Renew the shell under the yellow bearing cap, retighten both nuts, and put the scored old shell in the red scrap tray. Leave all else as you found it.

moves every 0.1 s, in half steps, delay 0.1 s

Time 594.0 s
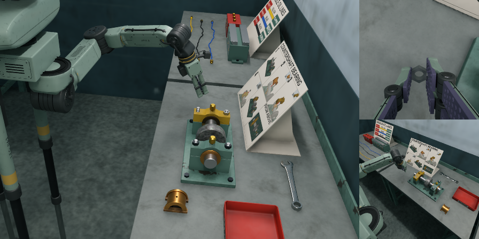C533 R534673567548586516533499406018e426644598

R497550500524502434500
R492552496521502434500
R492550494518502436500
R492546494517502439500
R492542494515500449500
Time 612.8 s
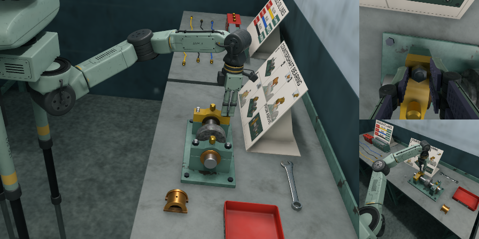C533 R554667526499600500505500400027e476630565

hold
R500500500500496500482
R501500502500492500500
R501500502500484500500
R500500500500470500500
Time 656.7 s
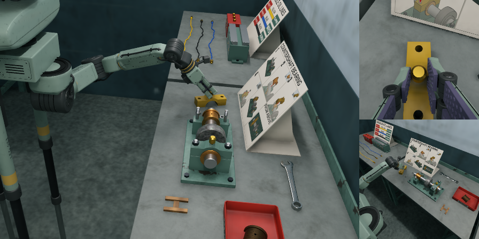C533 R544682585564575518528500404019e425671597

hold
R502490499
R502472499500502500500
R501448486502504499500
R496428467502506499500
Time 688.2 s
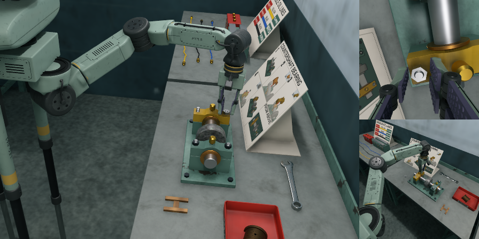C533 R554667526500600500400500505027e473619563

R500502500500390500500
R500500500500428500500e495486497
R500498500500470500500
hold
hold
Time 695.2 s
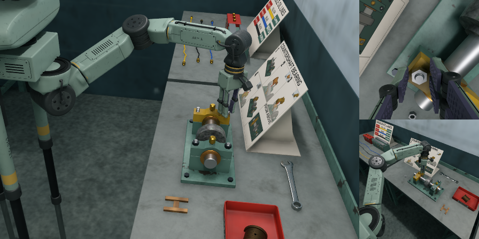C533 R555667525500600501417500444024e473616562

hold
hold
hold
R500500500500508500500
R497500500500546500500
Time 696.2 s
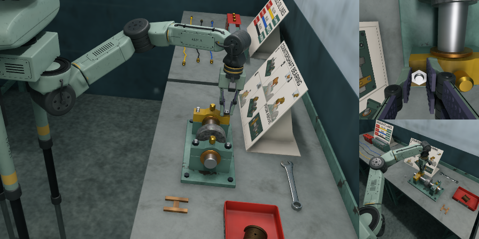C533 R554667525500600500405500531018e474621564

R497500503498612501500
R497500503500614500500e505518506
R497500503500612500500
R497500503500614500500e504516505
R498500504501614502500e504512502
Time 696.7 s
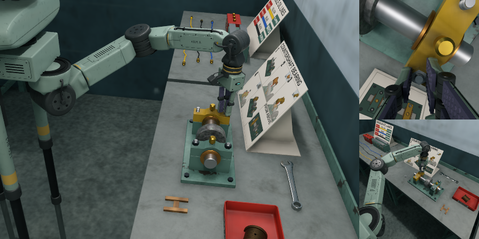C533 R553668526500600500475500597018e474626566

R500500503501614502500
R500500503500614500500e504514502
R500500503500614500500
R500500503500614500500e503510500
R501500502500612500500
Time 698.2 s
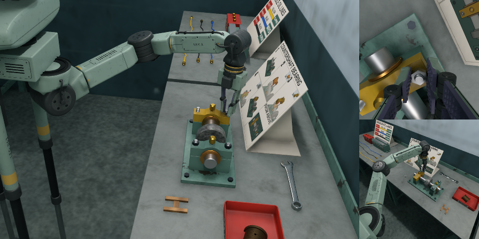C533 R555668526500600500580500440020e477631565

R499500498500518500500
hold
hold
R500500500500500500514
R500500500500500500507
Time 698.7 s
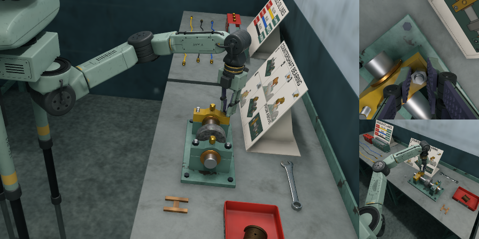C533 R555668526500600500576500435022e477632565

hold
hold
R500500500500496500500
R498500501500470500500
R498500501500448500500e497490500
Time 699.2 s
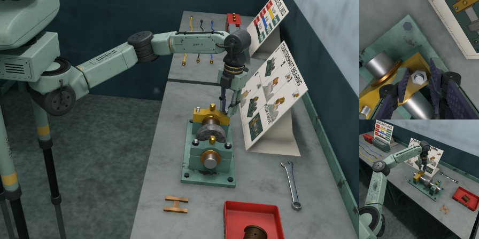C533 R554668526500600500581500441027e477632565

R498500501500458500500
R500500500500482500500
hold
hold
R500500500500500500473
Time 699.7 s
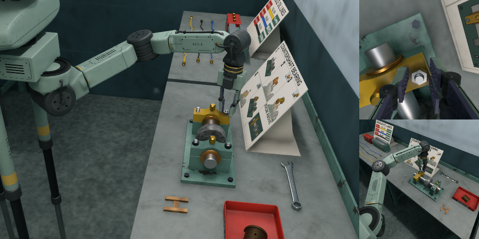C533 R554668526500600500590500457027e476630565

hold
hold
hold
hold
hold
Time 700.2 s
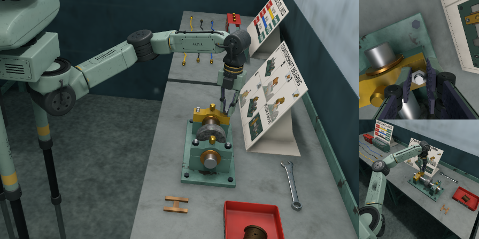C533 R554668526500600500590500457018e476630565

R500500500500502500500
R500500500500512500500
R502500499500522500500
R502500499500526500500
R502500499500526500500
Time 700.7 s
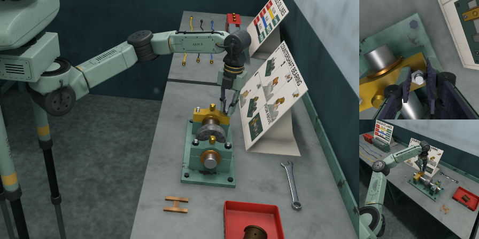C533 R554668526500600500585500448019e477631565

R500500500500522500500
R500500500500516500500
R500500500500510500500
hold
hold
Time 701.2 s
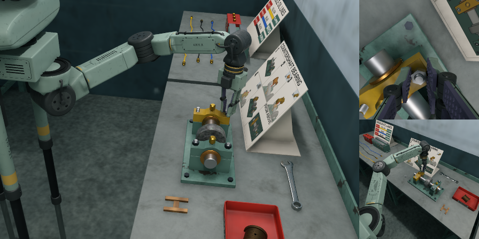C533 R555668526500600500579500438020e477632565

R500500500500502500514
R500500500500502500510
hold
hold
R500496500
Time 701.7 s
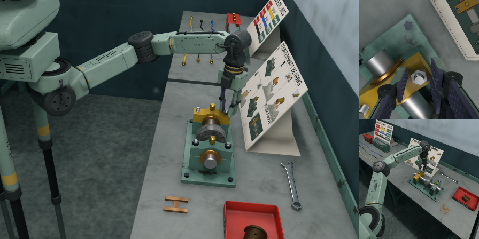C533 R555668526500600500578500438030e477632565

R498476501500498500500
R497456505500494500500e495470494
R486458527500484500500
R472474554500470500500
R457508580500454500500
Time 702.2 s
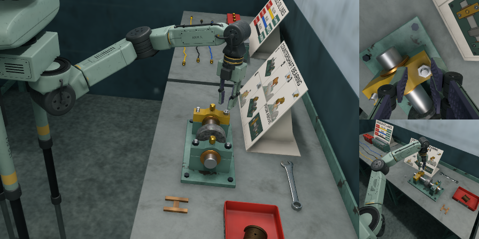C533 R552660532500600500585500447030e473627568

R448532594500440500500e432514571
R445552600500428500500e425520572
R446562596498426501500e428524564
R450574590500430503500e430532557
R455576584500438503500e434532549
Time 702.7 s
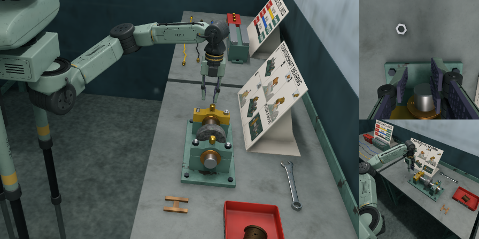C533 R538673556500600500600500505030e455633585

R467566561500456500500
R479552535500472500500
R493530514
R498512504501496502500
hold
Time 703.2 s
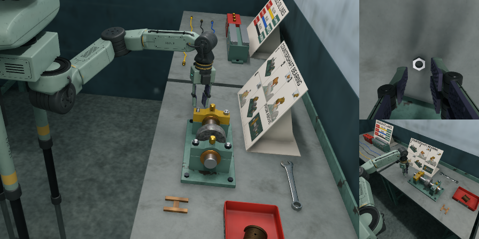C533 R533685565500600500596500527030e448638590

R499498498500500500500
R500502500
R500520500
R500540500
R500546500e498518504
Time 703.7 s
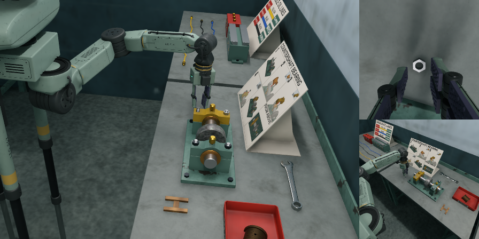C533 R533688565500600500596500528030e447641591

R500536500
R500518500
hold
hold
hold
R500500500500500500470
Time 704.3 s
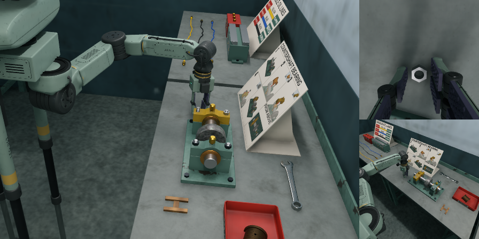C533 R533693565500600500596500528030e447642591

hold
hold
hold
hold
hold
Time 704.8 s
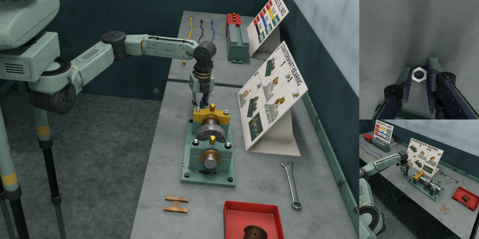C533 R533693565500600500596500528018e447643591

R499486498500492500500
R499462498500478500500
R498442491500450500500e504464492
R498434481500418500500e505452488
R498438473500396500500e504450486
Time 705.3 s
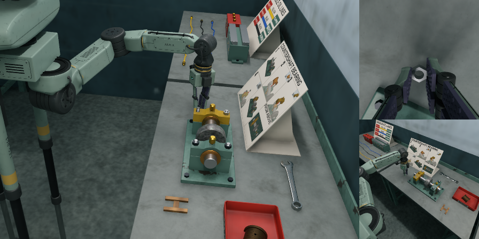C533 R533683563500600500581500558018e447636590

R497446468500388500500e503450485
R496456467500386500500e503454485
R496462467500388500500e503458485
R496464464498388501500e502458483
R495468463498386501500e502456480
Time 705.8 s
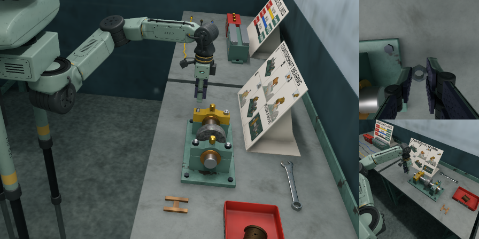C533 R532671554500600500494500600018e448624585

R497470461500386500500e503466482
R495470460500386500500e507480486
R495472460500388500500e510490490
R494474458500388500500e511490488
R495476453500384500500e514488486
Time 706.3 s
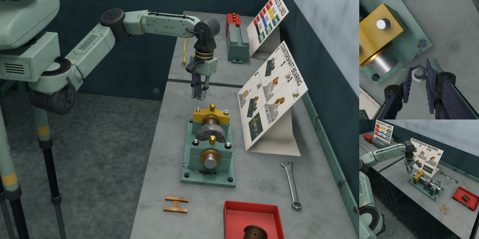C533 R531664544500600501412500548018e450618582

R495476447500384500500e516488485
R494480445500390500500e520496486
R493486438500396500500e520494484
R495498447499414498500
R496514464499442498500
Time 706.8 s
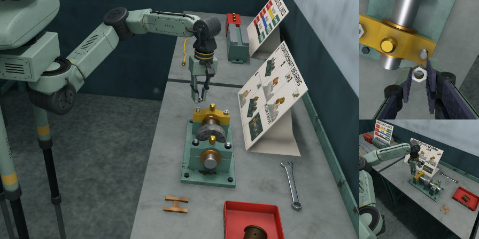C533 R529660529500600501409500458018e455615577

R497520484498472501500
R499514496498488501500
R500504500
hold
hold
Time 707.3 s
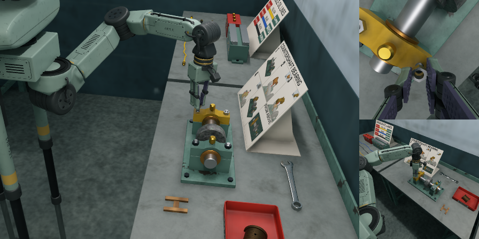C533 R529663528500600500415500447018e455615577

R500506500
R500514500
R500518500
R500516500
R500510500
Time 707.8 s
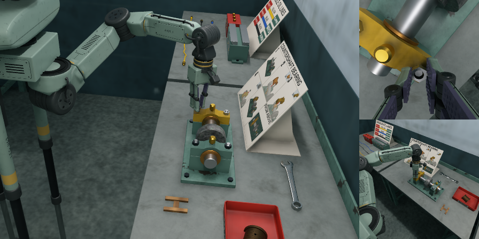C533 R529666527500600500415500447018e455617578

hold
hold
R500504500500550500500e505514503
R500502500500600500500
R500502500500624500500e516542510
R500502500500628500500
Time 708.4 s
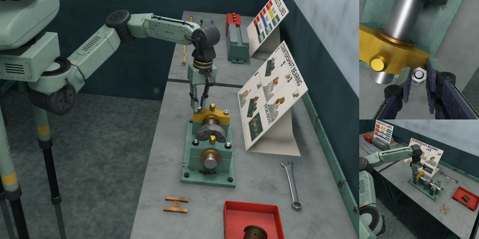C533 R529666527500600500401500488018e457622579

R500502500500624500500e515536506
R500502500500624500500
R500502500500624500500e501506502
R500502500500626500500e500500500
R500502500500626500500e503506500
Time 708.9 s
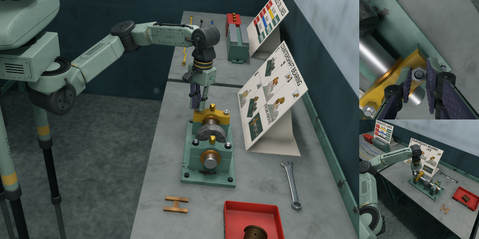C533 R529666527500600500445500584018e459627580

R500502500500628500500e500500500
R500502500500626500500e500502500
R500502500500626500500e497494500
R500502500500624500500e500500500
R500502500500624500500e501504502
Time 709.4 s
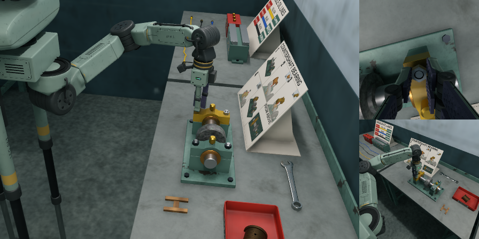C533 R529666527500600500552500585018e459627580

R500502500500624500500e500500500
R500502500500624500500e503506500
R500502500500626500500e497494500
R500502500500626500500e500500500
R500502500500626500500e498500501
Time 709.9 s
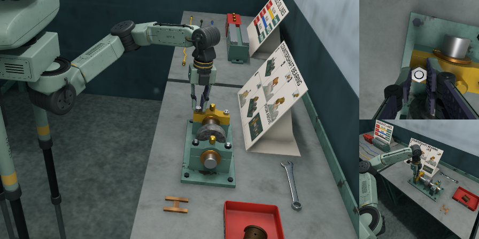C533 R529666527500600500600500491018e459627580

R500502500500624500500e498502501
R500502500500624500500e503506500
R500502500500628500500e497496500
R500502500500628500500e498502501
R500502500500618500500
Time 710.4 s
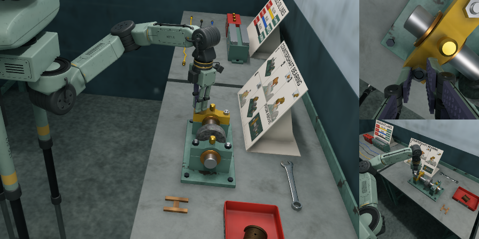C533 R529666527500600500536500407018e459627580

R500502500500576500500
hold
hold
hold
R500500500500494500514
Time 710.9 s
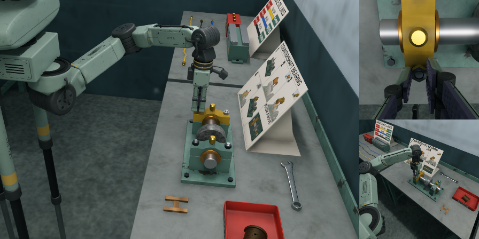C533 R529666527500600500491500400018e460631580

R500500500500482500509e497492500
R500500500500444500500e492480499
R500500500500404500500e487470497
R500500500500382500500
R500498500500380500500e486466496
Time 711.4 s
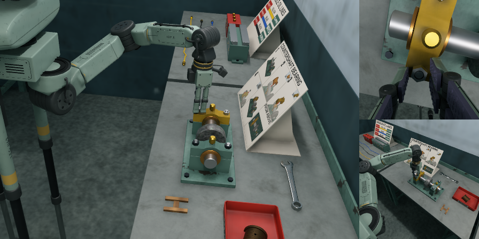C533 R529666527500600500539500408027e459626580

R500498500500380500500e485462494
R500498500500378500500e484460493
R500500500499378498500e492482496
R500500500500380500500
R500500500500380500500e501506502
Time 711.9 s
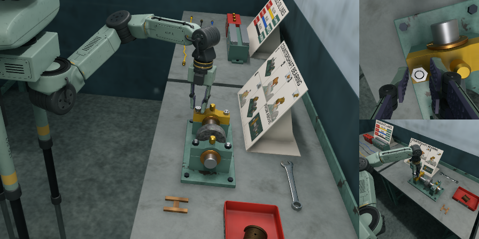C533 R529666527500600500600500491027e456619578

R500500500500382500500
R500502500500380500500e500500500
R500500500500378500500e500498500
R500500500500378500500e501504502
R500500500500378500500e503504500
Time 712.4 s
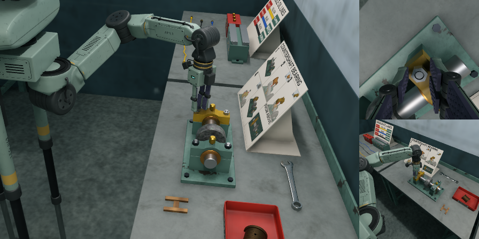C533 R529666527500600500554500584027e456619579

R500500500500382500500e502500499
R500500500500378500500e500500500
R500500500500380500500
R500500500500380500500e500500500
R500498500500380500500
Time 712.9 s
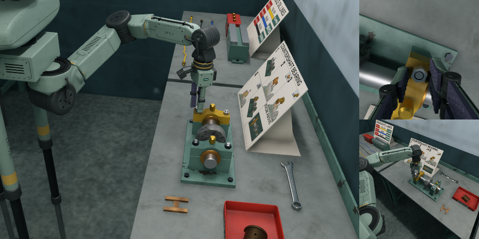C533 R529666527500600500452500588027e456618578

R500500500500380500500e504510502
R500500500500380500500
R500502500500380500500e503510503
R500500500500380500500
R500500500500386500500
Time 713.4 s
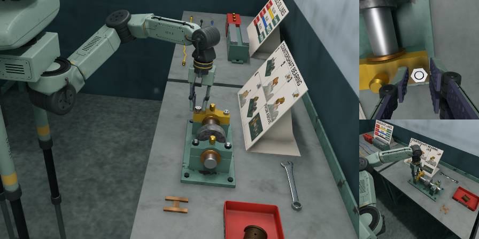C533 R529666527500600500400500500027e456619578

R500500500500426500500
R500500500500470500500
hold
hold
R500500500500504500482
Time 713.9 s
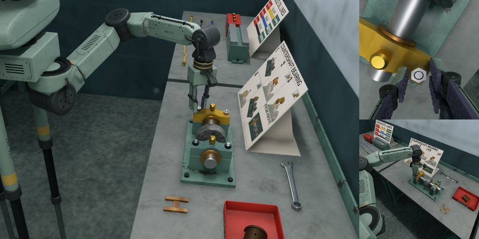C533 R529666527500600500410500457027e455617578

R500500500500508500500
R500500500500516500500
R500500500500530500500
R500500500500564500500e505516506
R500500500500598500500
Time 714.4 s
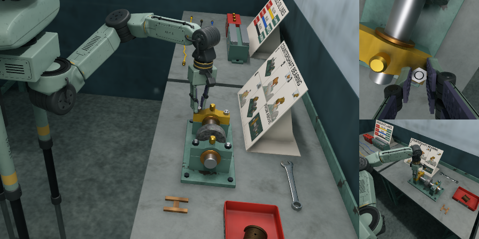C533 R529666527500600500404500473018e456619578

R500500500500616500500e512532508
R500500500500618500500
R500500500500620500500e512534505
R500500500500620500500
R500500500500618500500e501508502
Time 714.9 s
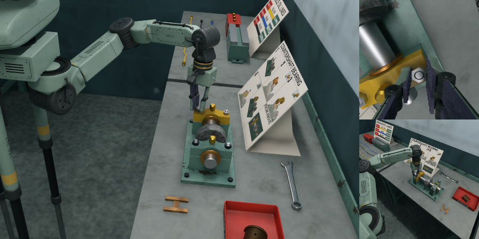C533 R529666527500600500427500568018e459628580

R500500500500620500500e500500500
R500500500500618500500e500500500
R500500500500620500500e497494500
R500500500500620500500e500500500
R500500500500620500500e500498500
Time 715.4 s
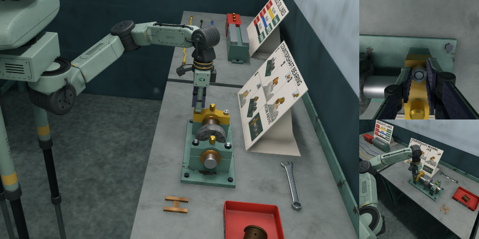C533 R529666527500600500524500597018e459628580

R500500500500620500500e500500500
R500500500500620500500e503506500
R500500500500620500500e497496500
R500500500500622500500e500500500
R500500500500618500500e502500499
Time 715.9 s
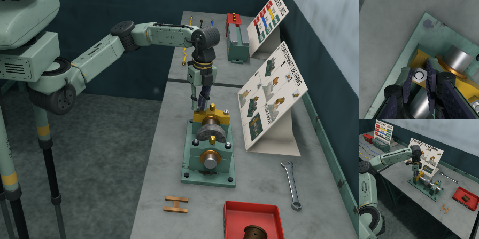C533 R529666527500600500597500526018e459628580

R500500500500620500500e500498500
R500500500500620500500e503506500
R500500500500620500500e499494498
R500500500500620500500e502500499
R500500500500620500500e502500499
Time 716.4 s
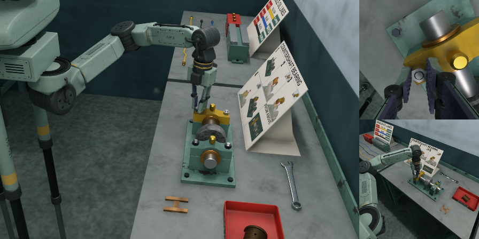C533 R529666527500600500570500428018e459628580

R500500500500620500500e500500500
R500500500500610500500e500502500
R500500500500572500500
hold
R500500500500504500500
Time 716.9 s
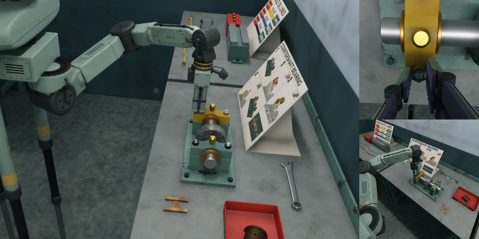C533 R529667527500600500492500400018e460629580

hold
R500500500500500500515
R500500500500494500509
R500500500500482500500
R500500500500444500500e493480498
